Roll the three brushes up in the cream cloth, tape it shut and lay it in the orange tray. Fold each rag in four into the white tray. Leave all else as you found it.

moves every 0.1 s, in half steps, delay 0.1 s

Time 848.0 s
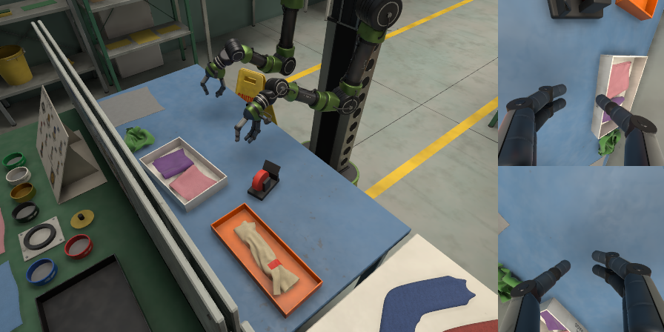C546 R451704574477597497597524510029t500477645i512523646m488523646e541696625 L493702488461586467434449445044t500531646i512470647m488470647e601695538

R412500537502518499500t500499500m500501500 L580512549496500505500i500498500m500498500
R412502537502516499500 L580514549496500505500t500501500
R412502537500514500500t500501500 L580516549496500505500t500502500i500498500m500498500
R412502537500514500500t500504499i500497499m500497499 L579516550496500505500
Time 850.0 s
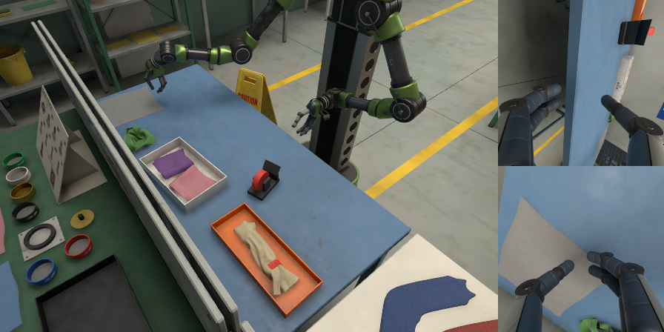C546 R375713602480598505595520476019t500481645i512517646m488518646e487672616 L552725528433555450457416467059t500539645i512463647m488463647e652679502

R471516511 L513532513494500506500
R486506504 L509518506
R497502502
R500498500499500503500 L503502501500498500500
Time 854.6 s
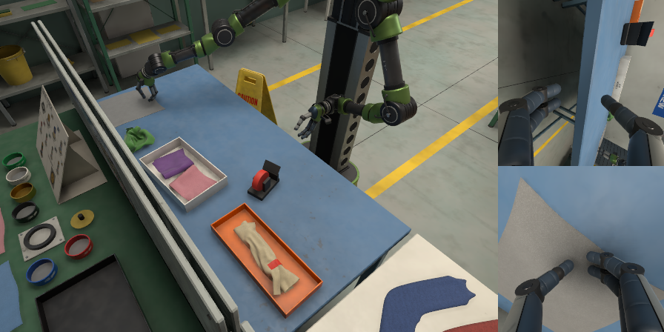C546 R361727604480598506595520475019t500481646i512516646m488516646e468649614 L554731530431550448460413470059t500539645i512462647m488463647e642681500

R513504506
R521506510
R528506515i500504502m500504501
R535508518i500505501
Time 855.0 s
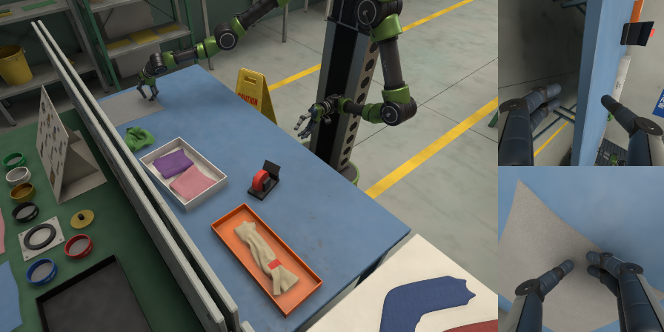C546 R362727605480598506594521475018t500481646i512516646m488516647e471654614 L554731530431550448460413470059t500539645i512462647m488463647e642681500

R542508521500500500500m500505501
R548510524m500505501
R555512527i500506502m500506501
R559512529i500506502
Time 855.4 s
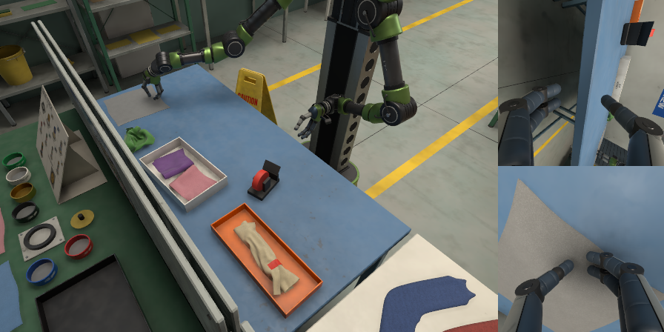C546 R368727608479598505594521474018t500481646i512516646m488516646e479665617 L554731530431550448460413470059t500539645i512462647m488463647e642681500

R561514530i500507503m500506502
R561514530m500506502
R559516529i500508503
R559518529i500509503m500507503
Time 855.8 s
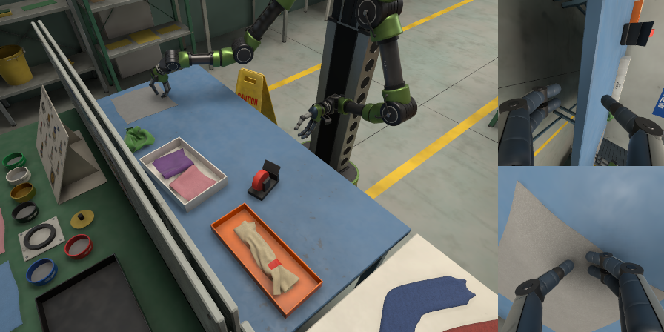C546 R377727613479598505594522474018t500481646i512515646m488517646e489675620 L555731530431550448460413470059t500539645i512462647m488463647e642681500

R560518528i500510503
R561518530
R561518530i500511503m500508503
R562518531i500512504m500509503
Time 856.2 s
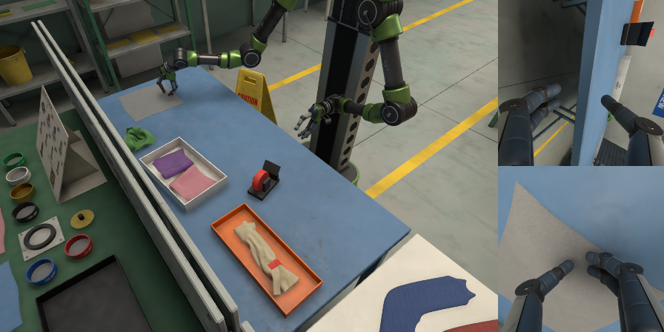C546 R386728617479598505594522474017t500481646i512515645m488516646e499682623 L555731530431550448460413470059t500539645i512462647m488463647e642681500

R561520530501498497500m500510503
R561520530i500513504
R561520530m500511504
R563520529i500514504
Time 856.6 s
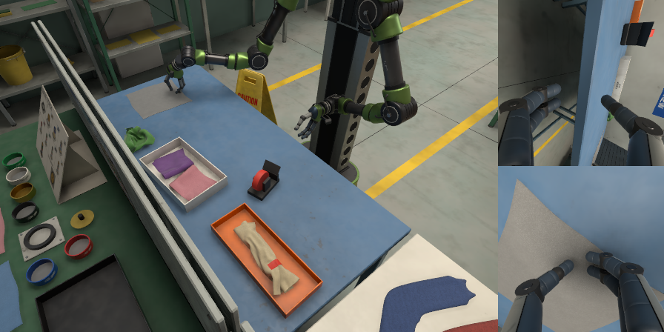C546 R394728621479598505594522475018t500481646i512515645m488516646e508687625 L555731530431550448460413470059t500539645i512462647m488463647e642681500

R564520530i500515504m500512504
R564520530
R561520530m500513504
R561520530i500515505
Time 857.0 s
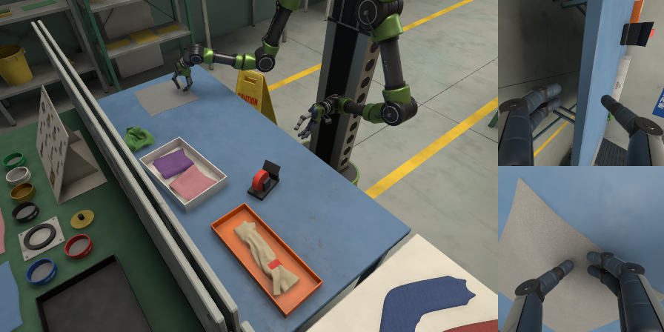C546 R405727626479598505594522475019t500481646i512517646m488516646e517691627 L555731530431550448460413470059t500539645i512462647m488463647e642681500

R561520530
R563520529m500513504
R563522529501498497500m500513503
R563522529
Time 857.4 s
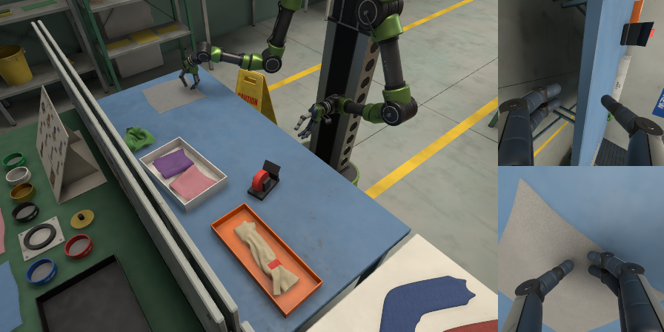C546 R414727631479598505594522475020t500481646i512518647m488518647e526694629 L555731530431550448460413470059t500539645i512462647m488463647e642681500

R563522529
R559520526i500515504
R553520523
R545520519
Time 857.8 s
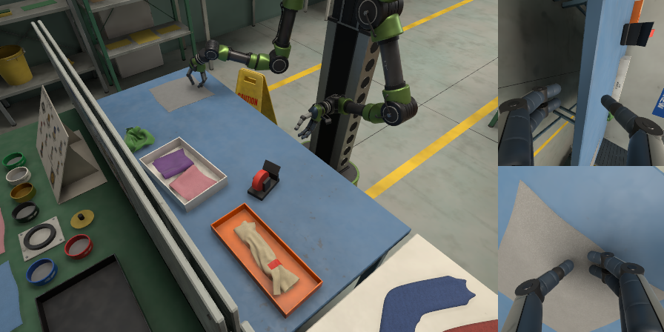C546 R424727635479598505595522476021t500481646i512518647m488519647e535695630 L555731530431550448460413470059t500539645i512462647m488463647e642681500

R540520518
R530518514i500514503m500510503
R525516513
R517516508i500514503
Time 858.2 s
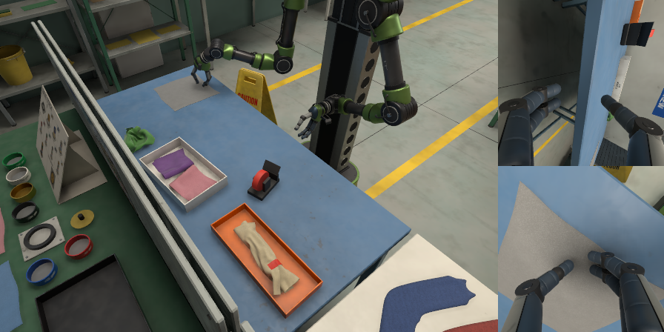C546 R429727637479598505595521476021t500481646i512519647m488520647e541696631 L555731530431550448460413470059t500539645i512462647m488463647e642681500

Rm500509502
Ri500512503m500508502
Ri500511503
Rm500507502
Rm500506502
R506516501m500507502
R506512501m500506502
R504506500499498498500t500498500i500513502m500508501
R502496496
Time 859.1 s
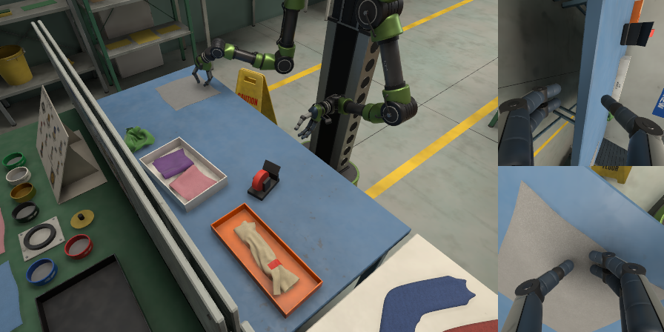C546 R430727638480598505595521476022t500481646i512520647m488520647e542696631 L555731530431550448460413470059t500539645i512462647m488463647e642681500

R499486491499498498500t500495500i500515501m500511501
R498480485500498496500m500508500
R496478479500498496500t500495500i500510500m500502499
R493480474498496494500t500496500i500497499m500497499
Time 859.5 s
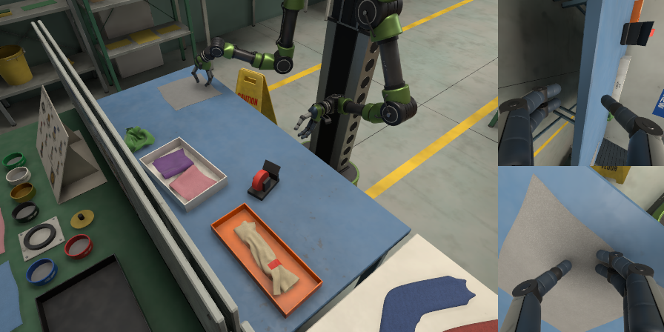C546 R430725637481598505595519477037t500477646i512533648m488530648e541696631 L554731530431550448460413470059t500539645i512462647m488463647e642681500

R491484470498496494500t500495500m500498499
R490490469497496492500i500493498
R490492466497496492500t500495500i500499499m500503500
R489494464497496492500m500503500
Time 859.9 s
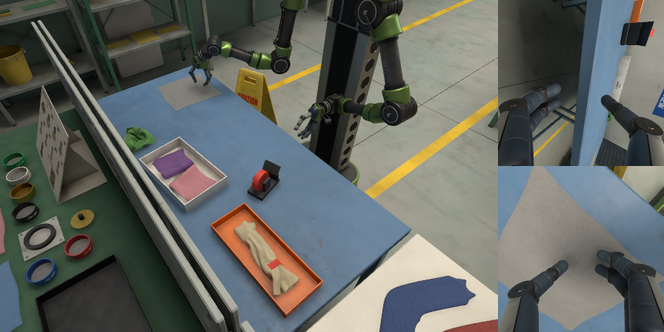C546 R429722632485599504597516479041t500472646i512531647m488528647e536696630 L554731530431550448460413470059t500539645i512462647m488463647e642681500

R489494464497496492500t500494500i500504500m500505500
R489496464497496492500
R489498464497496492500t500494500i500506500m500506500
R488500463497496492500
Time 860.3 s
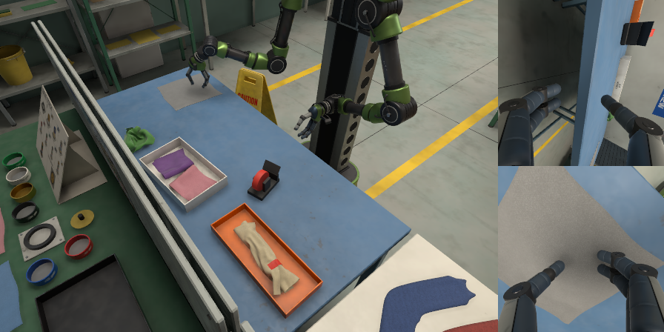C546 R427722625490599502598511481049t500466646i512532647m488532647e531695629 L554731530431550448460413470059t500539645i512462647m488463647e642681500

R489504460499494491500t500495500i500506500m500506500
R488508458499494491500t500496500
R488514458497496492500t500494500i500506500m500506500
R487518461497496492500t500496500i500504500
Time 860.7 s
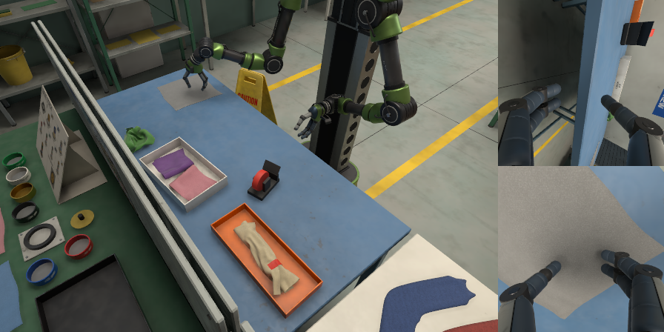C546 R425723618495600501599505484060t500461646i512538647m488538647e526694627 L554731530431550448460413470059t500539645i512462647m488463647e642681500

R489522464t500496500i500504500m500504500
R491524470498498494500
R493520478t500499500
R496516486498498497500
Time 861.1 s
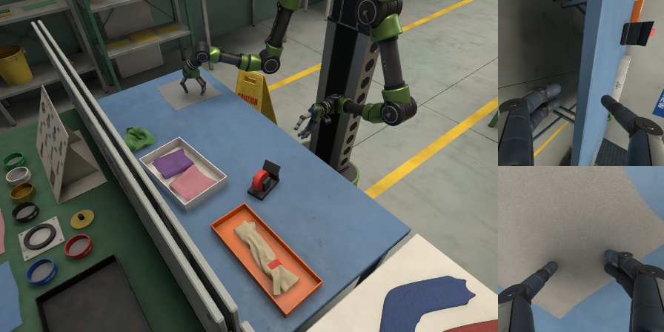C546 R423726612499600500599501486069t500456646i512542647m488542647e522693626 L554731530431550448460413470059t500539645i512462647m488463647e642681500

R499510491
hold
hold
hold
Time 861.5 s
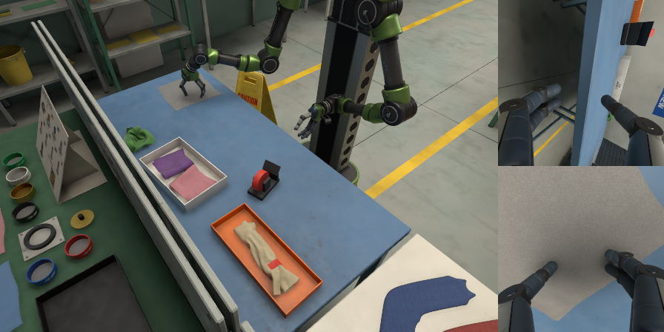C546 R422728610501600500599499487070t500456646i512543647m488543647e521692625 L554731530431550448460413470059t500539645i512462647m488463647e642681500

hold
R501504502
R503506501
R505506497
R510506489
R517506482
R523506476
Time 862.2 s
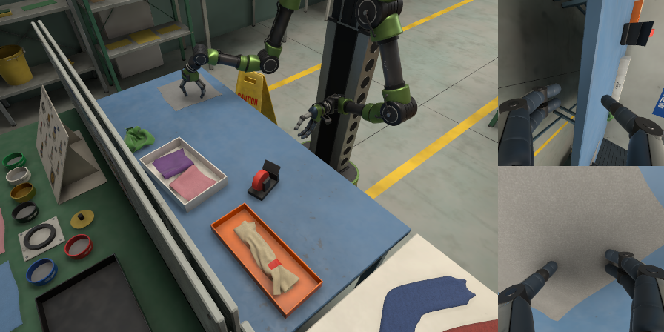C546 R422728609501600499599499487070t500456646i512543647m488543647e521692625 L554731530431550448460413470059t500539645i512462647m488463647e642681500

R530506469m500501500
R535506461t500500499m500501500
R542506454
R545506448501498502500
